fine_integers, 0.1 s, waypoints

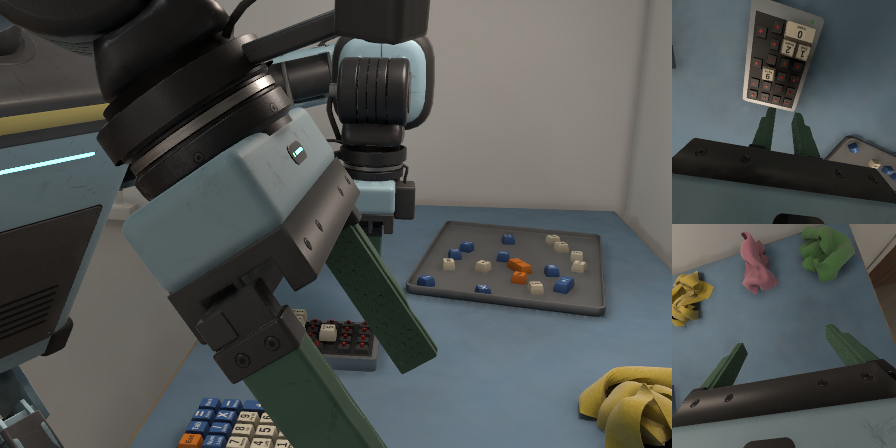R 690 -207 209, 52 22 -83, 39 -92 0, 110. L 443 222 71, 0 -1 -100, -45 89 -1, 24. Base. Camera 805 -443 363, -50 82 -28, 85 52 1
69029,-20740,20935,-28399,-5771,-8802,11000,44282,22187,7105,-7280,30557,-116,2400,0,0,0

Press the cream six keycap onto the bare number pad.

69060,-20762,20911,-28357,-5813,-8768,11000,45728,25038,7136,-6928,30663,26,2672,-56,-7,3
